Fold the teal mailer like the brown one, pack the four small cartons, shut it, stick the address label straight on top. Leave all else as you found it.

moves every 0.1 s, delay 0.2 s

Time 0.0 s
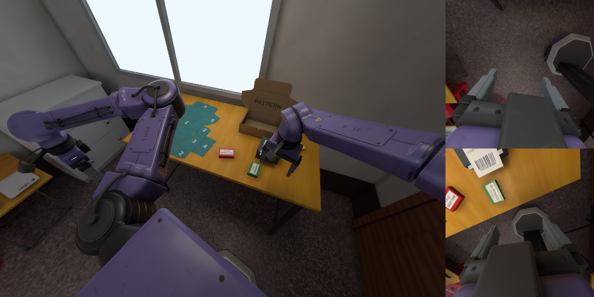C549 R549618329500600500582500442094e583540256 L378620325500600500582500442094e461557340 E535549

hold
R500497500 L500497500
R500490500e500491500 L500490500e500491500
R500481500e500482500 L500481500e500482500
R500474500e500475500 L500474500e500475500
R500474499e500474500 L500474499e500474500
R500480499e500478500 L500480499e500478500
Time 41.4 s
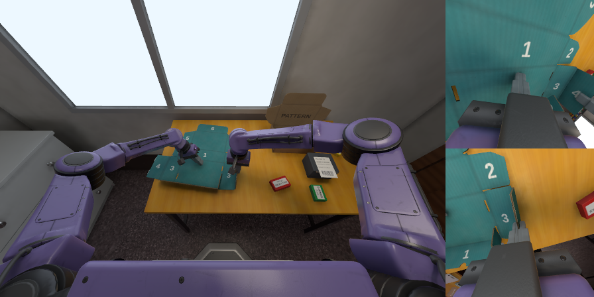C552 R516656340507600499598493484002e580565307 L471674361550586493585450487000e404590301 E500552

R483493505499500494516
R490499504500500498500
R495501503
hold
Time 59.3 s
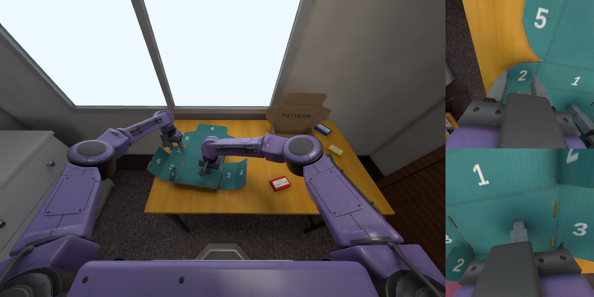C552 R481674348486599503598514484000e554583309 L436667381505600499599495485052e414584306 E500552

L538483496
L541491495499501497500
L542501495499501494500e507502502
L540510495498501490489
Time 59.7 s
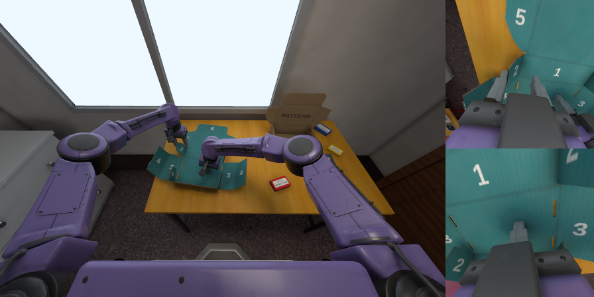C552 R481675348486599503598514484000e553583310 L444659380505600499599495485051e414578307 E500552

L533521496498501486500
L524530498497500483480
L512534500497500482500
L508529501497500482500
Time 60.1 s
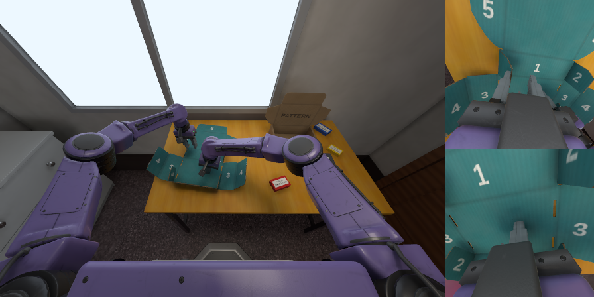C552 R480674348486599503598515484000e553583310 L458659378515599498598485485030e416578307 E500552

L505524501498500488500
L503518501
L503512501
L501506501500500499500
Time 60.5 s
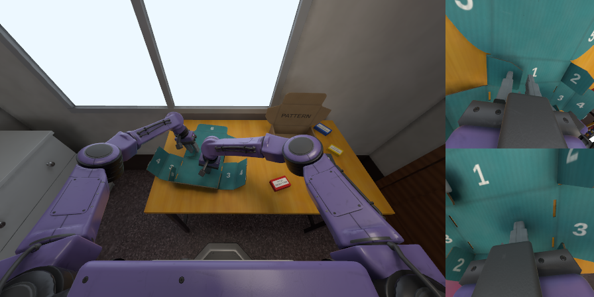C552 R480674348486599503598514484000e554583309 L461669377533594495593467486030e417588306 E500552

hold
hold
hold
hold
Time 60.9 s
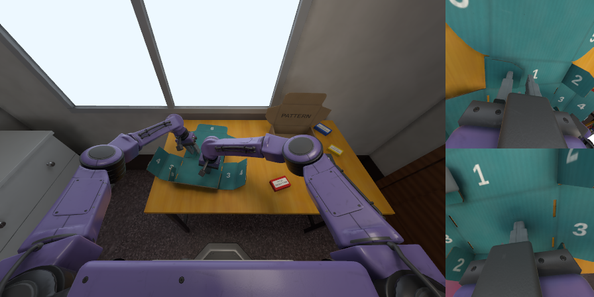C552 R480674348486599503598514484000e553583309 L462670377534594495593466485030e418589306 E500552

hold
hold
L500503501
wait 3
L499489501500505501500
L498475501502513501505
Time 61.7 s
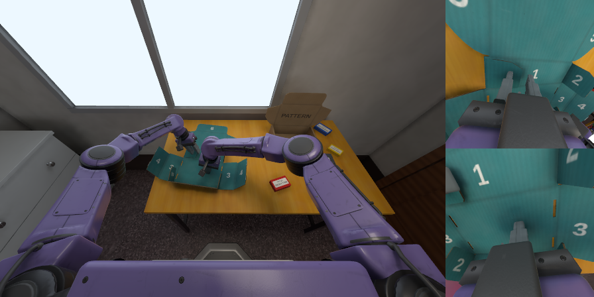C552 R480674348486599503598514484000e553583309 L462671377534594495593466485030e418589306 E500552

L496465502504528503500
L492463502506541504518e506485504
L488464503507551505500e511488505
L483467504508554506518e509490505
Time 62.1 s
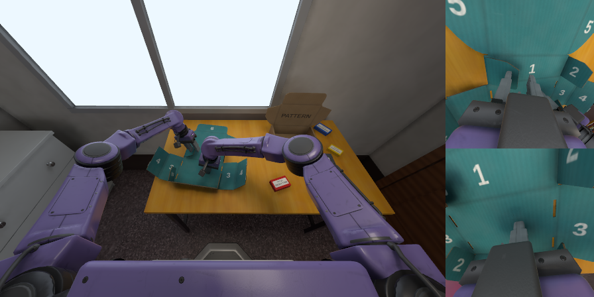C552 R480674348486599503598514484000e553583309 L461664377532595492590468472035e417586306 E500552

L476474505508555506500
L470484505508555506517
L467499506508555506500
L468512506508554506500
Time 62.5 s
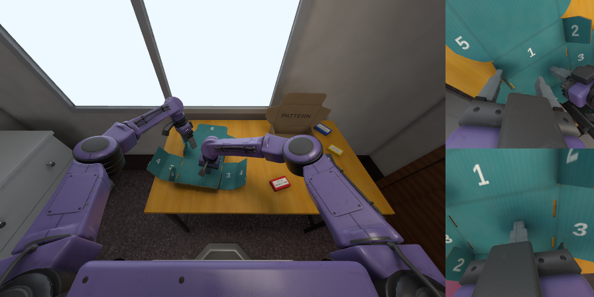C552 R480674348486599503598514484000e553583309 L457653377520597487564477427071e419582308 E500552

L476526505506545506500
L486534503505535505500e499516498
L495533502503520503500
L498526500501510501500
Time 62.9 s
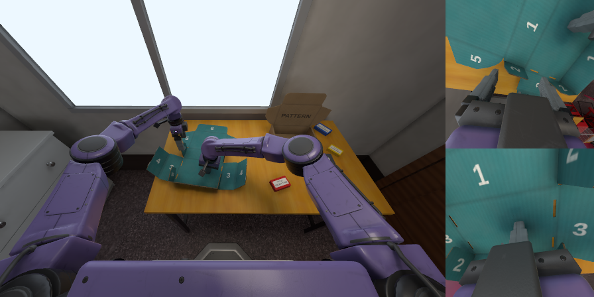C552 R480674348486599503598514484000e553583309 L446654379503599489502489401088e418582307 E500552

L498512495
L497500487
L496488480497499500500
L495481476494499501500
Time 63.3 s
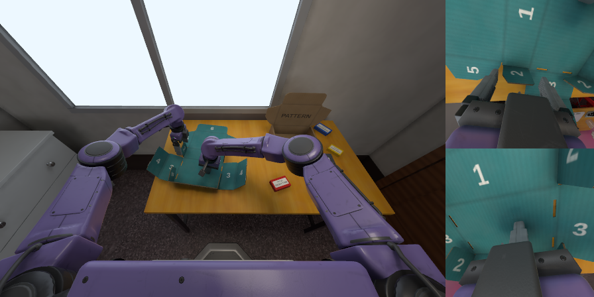C552 R480674348486599503598514484000e553583309 L444662378499600491484491402088e418586307 E500552

L494480470492500501500
L494483466492500501500e473489489
L493490461493500501500
L492497460493500501500
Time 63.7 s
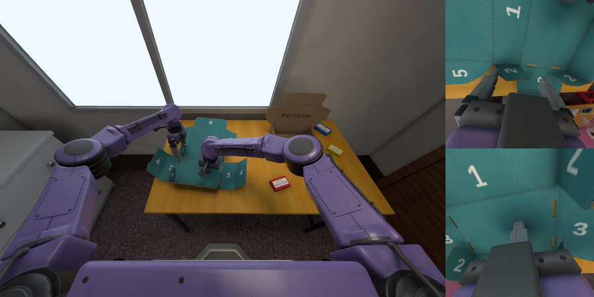C552 R480674348486599503598514484000e553583309 L443657372498599489485488402089e409581304 E500552

L492505461495500500503
L493512464497500500505
L494517471499500500500
L495521478500500500497
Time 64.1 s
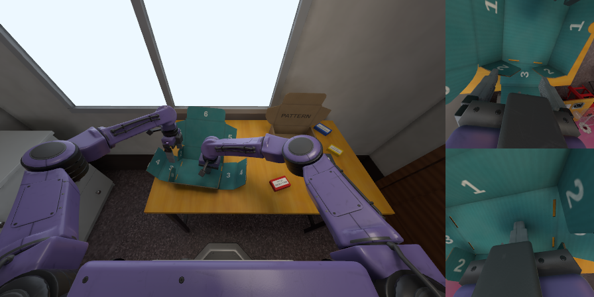C552 R480674348486599503598514485000e553583310 L441652358497599484484483403093e399577299 E500552

L497522490503500499500e488510490
L498522500507500499477
L499522507508500499500
L500517509509500498483
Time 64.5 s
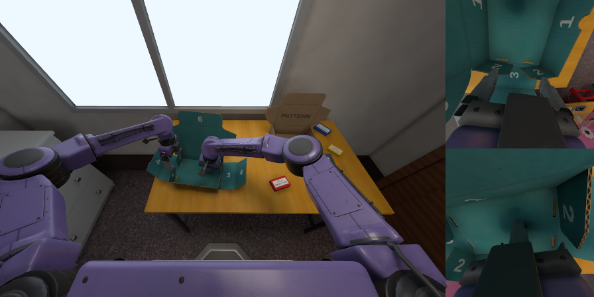C552 R480674349486599503598515485000e553584310 L440655351498599489484489402089e391577294 E500552

hold
L499513504
hold
hold
